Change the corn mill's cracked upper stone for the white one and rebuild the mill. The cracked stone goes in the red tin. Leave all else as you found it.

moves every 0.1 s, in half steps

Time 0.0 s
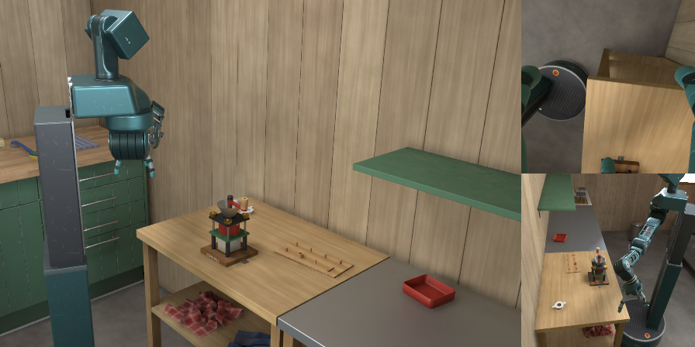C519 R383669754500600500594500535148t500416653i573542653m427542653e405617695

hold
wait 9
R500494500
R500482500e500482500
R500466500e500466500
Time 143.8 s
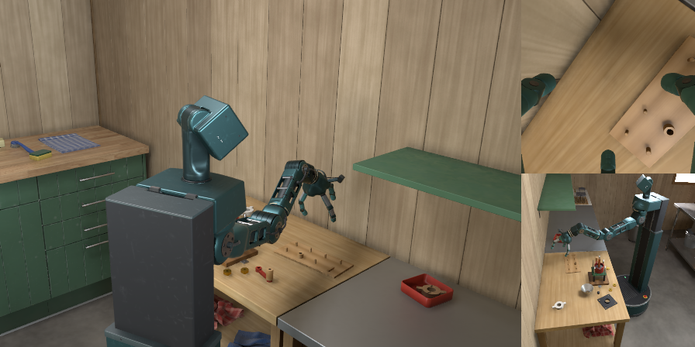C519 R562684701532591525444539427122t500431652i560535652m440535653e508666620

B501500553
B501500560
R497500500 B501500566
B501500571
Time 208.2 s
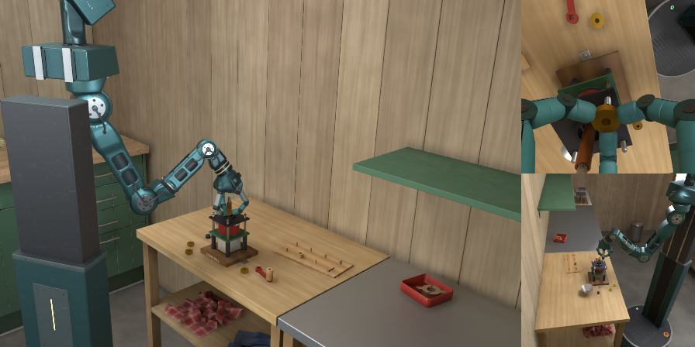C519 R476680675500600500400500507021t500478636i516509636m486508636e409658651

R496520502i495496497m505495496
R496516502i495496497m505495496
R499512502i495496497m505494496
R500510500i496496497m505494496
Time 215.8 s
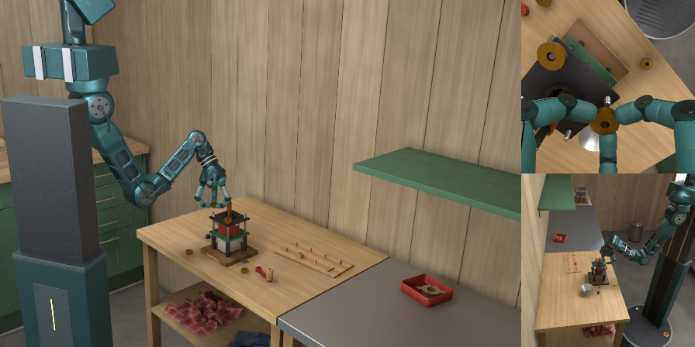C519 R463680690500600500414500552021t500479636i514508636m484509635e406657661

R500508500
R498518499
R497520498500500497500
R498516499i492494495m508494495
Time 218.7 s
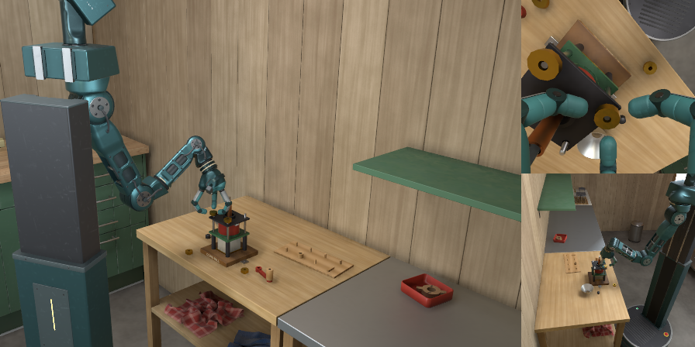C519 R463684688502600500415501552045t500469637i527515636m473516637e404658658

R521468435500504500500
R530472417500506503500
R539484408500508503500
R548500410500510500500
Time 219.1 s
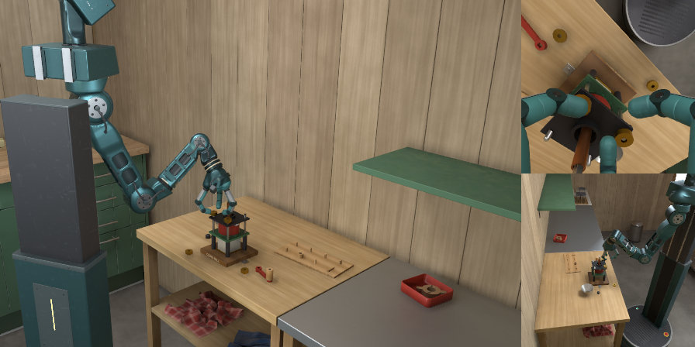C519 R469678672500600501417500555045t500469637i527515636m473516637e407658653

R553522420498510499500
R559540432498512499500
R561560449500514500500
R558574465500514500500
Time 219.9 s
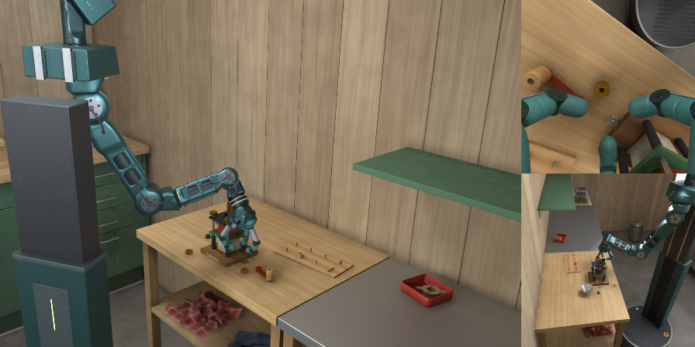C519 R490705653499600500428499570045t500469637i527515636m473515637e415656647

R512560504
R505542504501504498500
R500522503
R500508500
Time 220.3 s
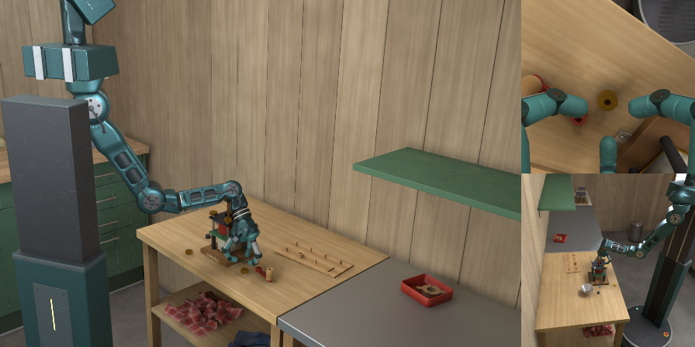C519 R492714654500600501431499572045t500469637i527515636m473515637e417655647

hold
hold
R499518504t500504500i498499501m503498500
R499536504498500499500t500506500i496498501m505497500
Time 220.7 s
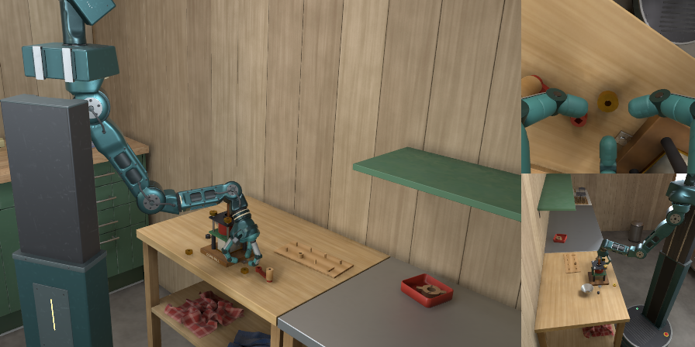C519 R492716654500600500431500572044t500470637i527515636m474515637e417655647

R499544504
R500540503t500504500i495497500m505497500
R500530503t500503500i495497500m505497500
R500518500t500503500i495497500m505497500
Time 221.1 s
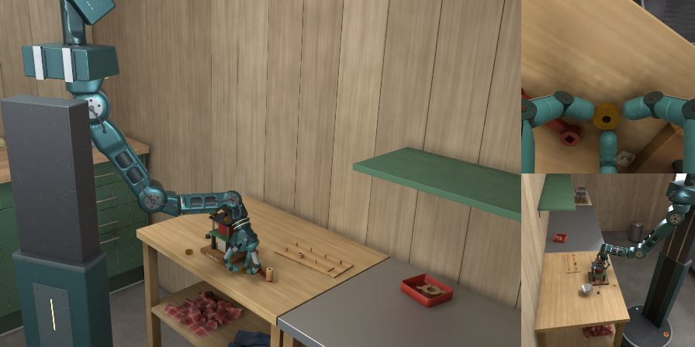C519 R492724655500600500431500572031t500476637i521512637m480512637e417655648

R500508500t500503500i495497500m505497500
Rt500503500i495497500m505497500
Rt500501499i495497499m501500499
Ri497498498m503498498
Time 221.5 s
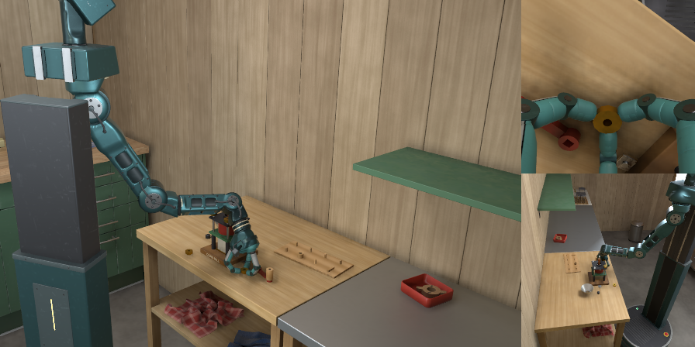C519 R492725655501600500431501572024t500478637i517510638m483510638e418655648

Rt500503497i494497495m506496495
R500498500t500505496i493496494m509495494
R502486501t500505497m508495495
R502472507499498502500m507496496
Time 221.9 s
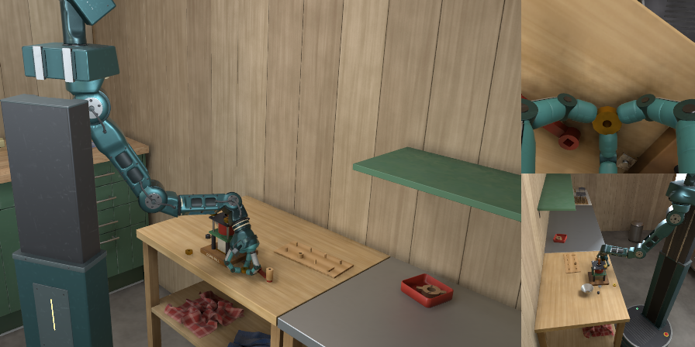C519 R492725655501600500431500572022t500479635i516509636m484509636e417655648

R505454517
R510438526500496500500
R514422537500494500500
R515412542500492500500m507495496
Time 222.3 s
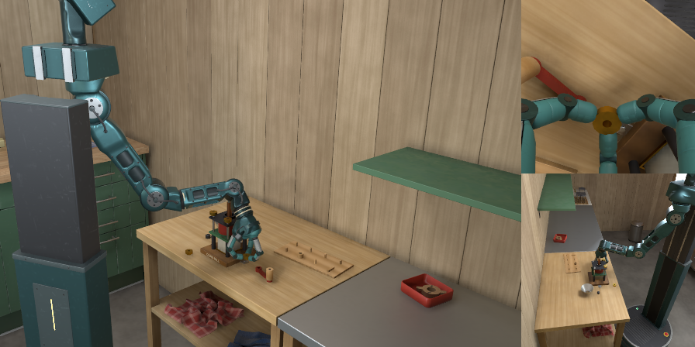C519 R494712660500600499429501570022t500479635i516509636m484509636e419653650

R513408548500492500500t500505498i492495495m508495495
R510408549500492500500t500506497i491495494m509494494
R506410551500490500500m510494494
R504410554502490501500i490494494
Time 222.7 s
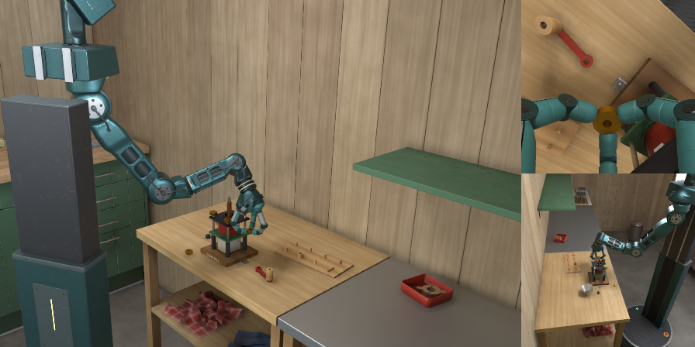C519 R496692670501600499424501565022t500479636i516509636m484509636e423650656

R497412559500490503500m509494494
R490416561499490502500m509494494
R479424565500490500500
R468432569500490500500
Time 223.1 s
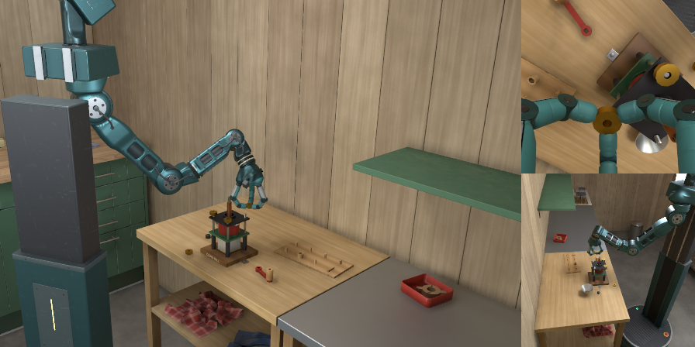C519 R494675683501600499420501560022t500479636i516509636m485509636e427644664

R458452569500490500500
R451472566500492500500
R449498559502494501500
R450520550502494501500
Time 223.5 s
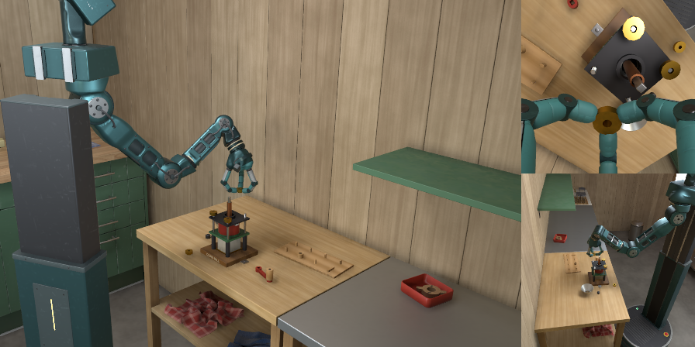C519 R484668697501600500416501555022t500479636i516509636m485509636e424643671

R459540536t500503498i494496496m506496496
R467550525500496500500i494496496m506496496
R480550515i494495495m506496496
R491540508m506495496
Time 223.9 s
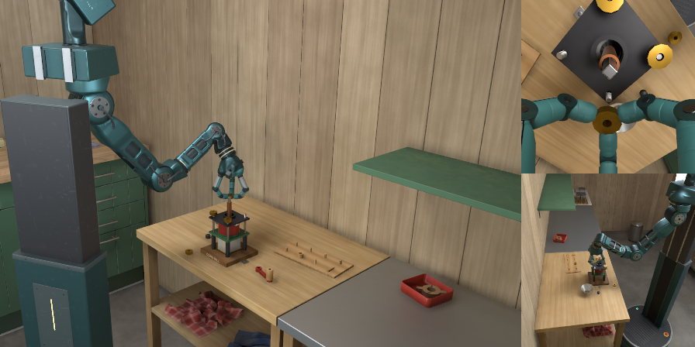C519 R477678703501600499415501552022t500479636i516509636m484509636e418647672

R499522502500498500500
hold
hold
hold
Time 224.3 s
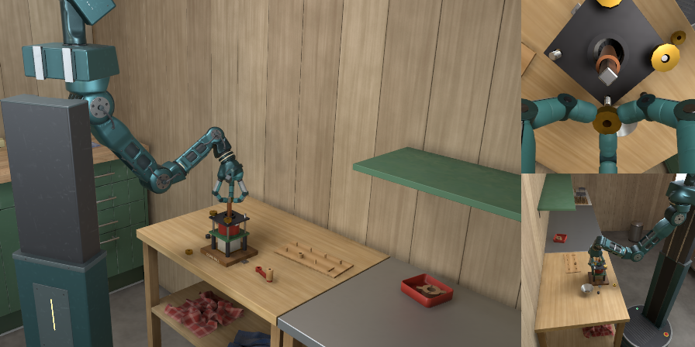C519 R477680703501600499414501551022t500479636i516509636m484509636e417648671

R500512500
R500524500i494495496m506495496
R498524499
R500514500
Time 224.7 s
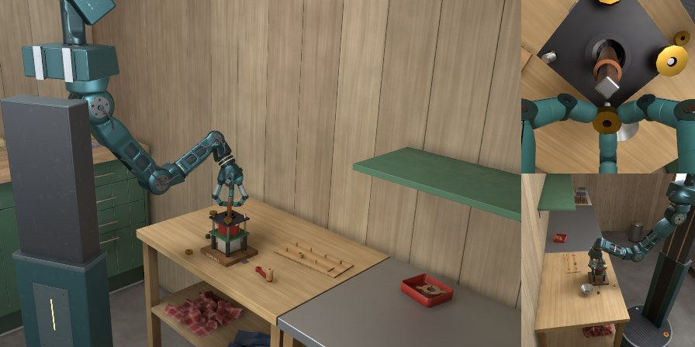C519 R477684703501600499414501551022t500479636i516509636m484509636e416648670

R500508500i494495496m506495496
R500508500i494495496m506495495
R498514499i494495496m506495495
R500516500i494495496m506495496
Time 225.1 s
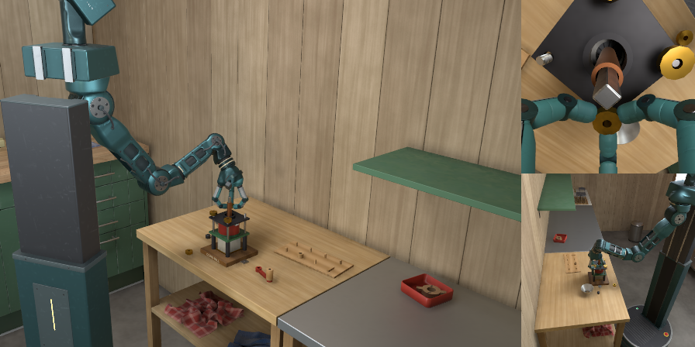C519 R477687703501600499414501551022t500479636i516509636m484509635e415649670

R500512500i494495496m506495496
Ri494495496m506495496
Ri494495496m506495496
Ri494495496m507494496
Rt500503499i495496497m505496497
Rt500501500i498499499m502499499
Rt500499500i501500500m499500500
Rt500499500
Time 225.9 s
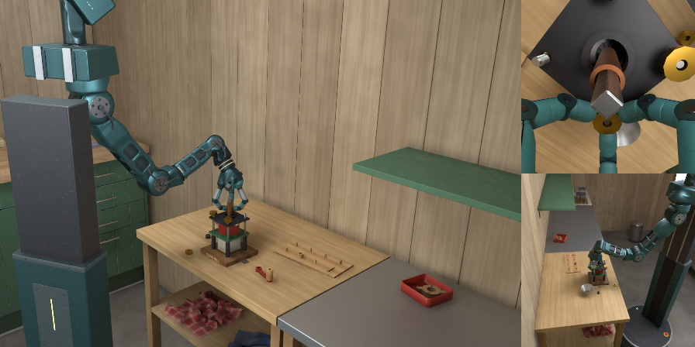C519 R477688704501600499414501551025t500478636i517510636m483510636e415649670

Rt500498499i502501499m499501499
Rt500497499m498501499
Rt500494500i506503500m494504500
Rt500492501i508505501m490506501
Rt500495501m492504501
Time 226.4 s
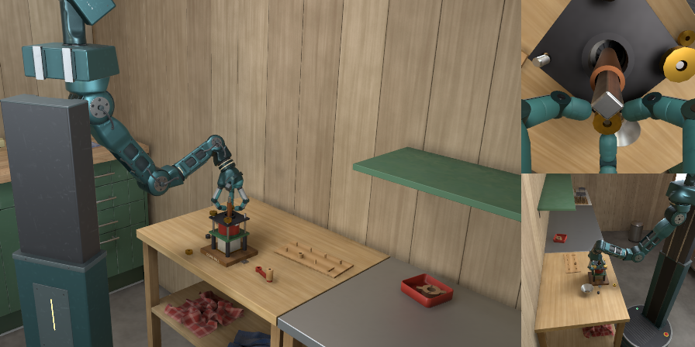C519 R477688703501600499414501551037t500472636i522513636m477513636e415649670

hold
R500498500i502501500
R500486500
R496472502
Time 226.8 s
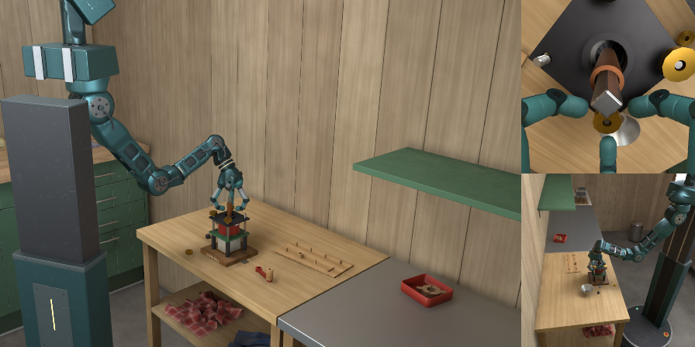C519 R477687703501600499414501551045t500469636i526515637m473516637e415649670

R479468504500498500500
R457474509500496500500
R430482511500494500500
R411488509499490502500
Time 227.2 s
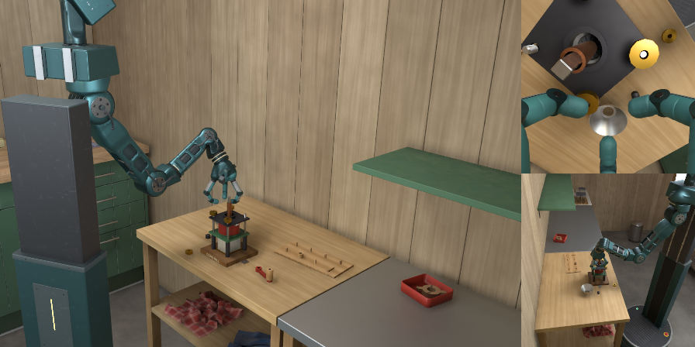C519 R471682705501600500413501550045t500469636i527515637m473516637e411651670

R399496499500490503500
R399506486500490503500
R411518471500492500500
R428530459
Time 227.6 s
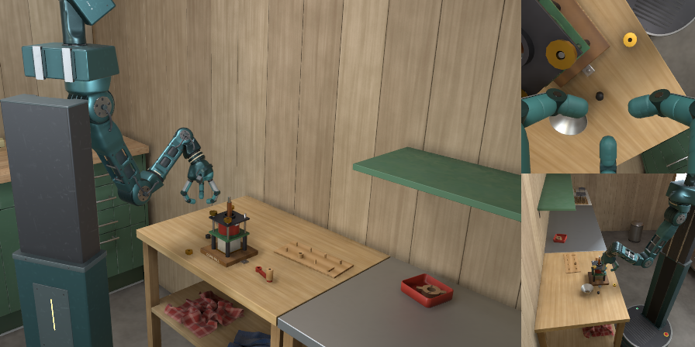C519 R448682703501600500410501543045t500469636i527515637m473516637e399658664

R448546446500498503500
R467562441500500503500
R483580444499504502500
R494590452500506500500
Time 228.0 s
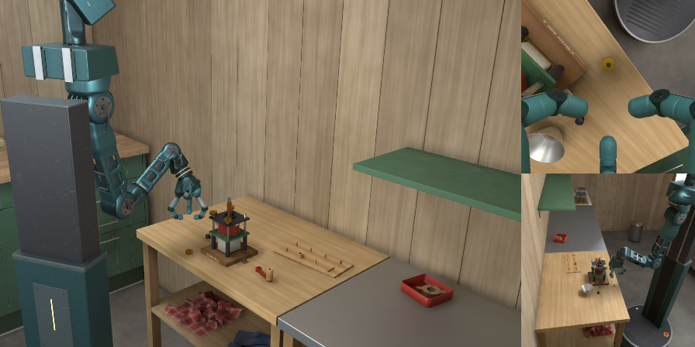C519 R440695691500600500410500543045t500469636i527515637m473516637e389663650

R500590467500506500500
R502582481500506500500
R502562491500504500500
R501544496
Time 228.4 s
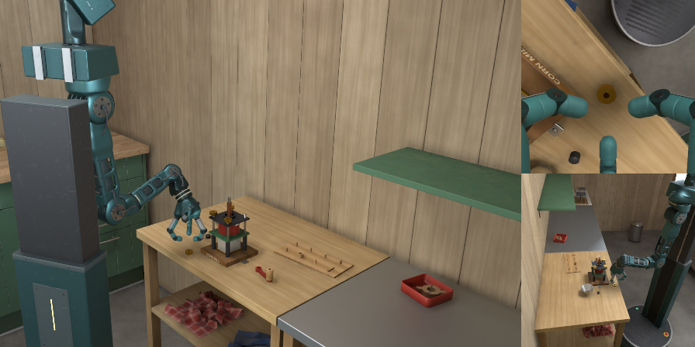C519 R440712686500600500412500547045t500469636i527515637m473516637e385664643

R500524497500502500500
hold
hold
hold
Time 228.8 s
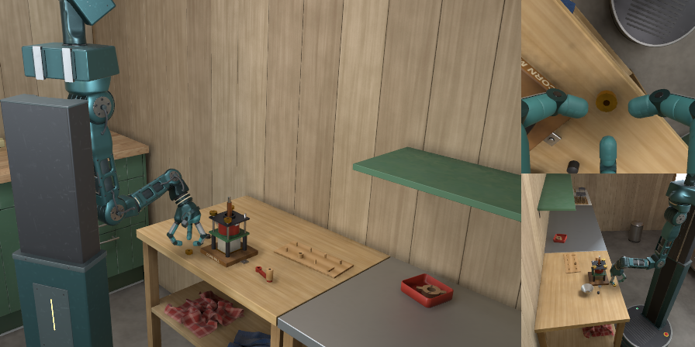C519 R440715686500600500412500547045t500469636i527515637m473516637e384664643

R500518503t500506500i496497500m505497500
R502536504
R502542504501498498500t500505500i496497500
R500538503t500503500i496497500m505497500
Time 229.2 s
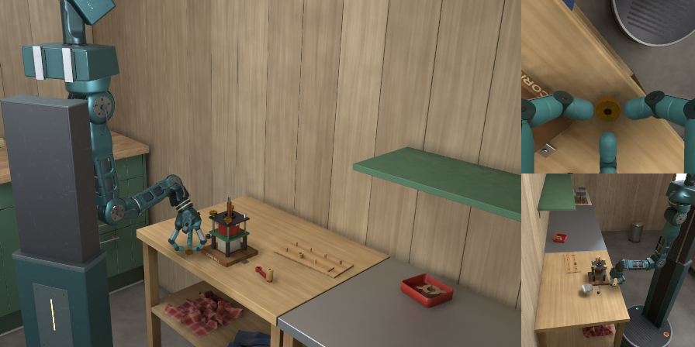C519 R441722686500600500412500547034t500475636i522513637m478513637e384664643

R497530500t500503500i496497500m505497500
R500518500i496497500m505497500
R500508500t500503500i496497500m505497500
Rt500503500i496497500m505497500
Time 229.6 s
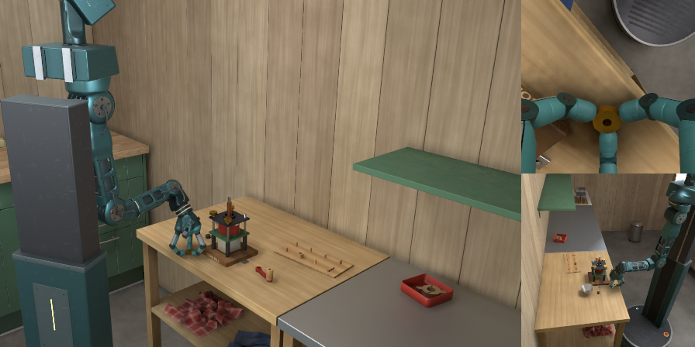C519 R441725686500600501412500547025t500478637i518510637m483510637e384664643

Rt500501500i499500500m502499500
Rt500501498i496498497m504498497
Rt500504496i492496494m508496493
R500498500t500507495i489494492m510494491
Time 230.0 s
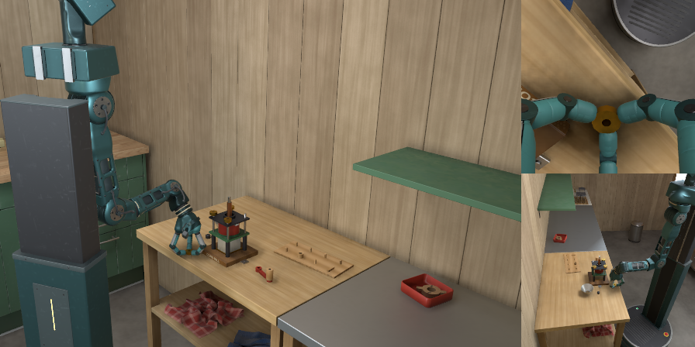C519 R440725686500600501412500547022t500479635i516509635m485509636e384664642

R501486498i491494494m509495493
R504468495t500506497m508495495
R510448487500498500500
R518430481i492495495
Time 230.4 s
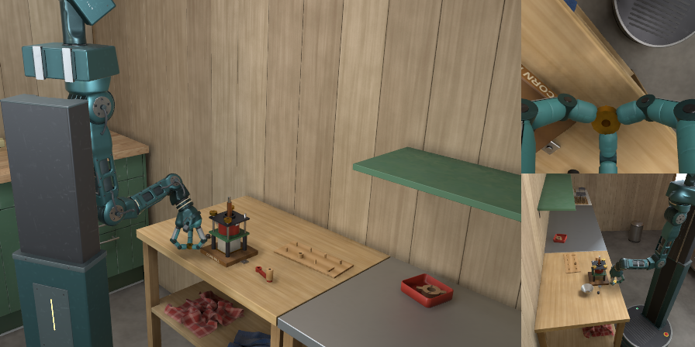C519 R441719685501600501411500546021t500479635i516509635m485509635e384664642

R524416476499496502500
R530406475499494502500
R534404476498494499500
R539404477498494499500
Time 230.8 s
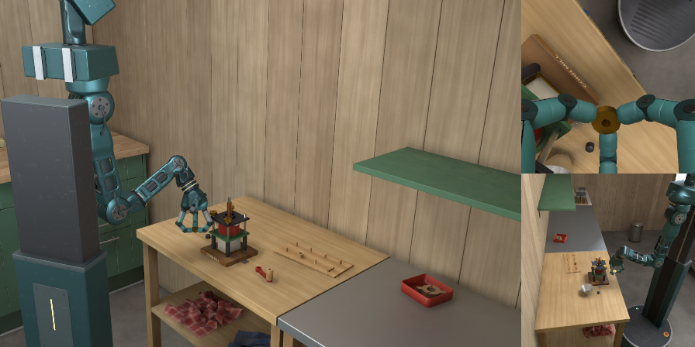C519 R448697679501600500410500543021t500479635i516509635m485509635e387664644

R543404481
R550406486500496500500
R559412490
R567418496
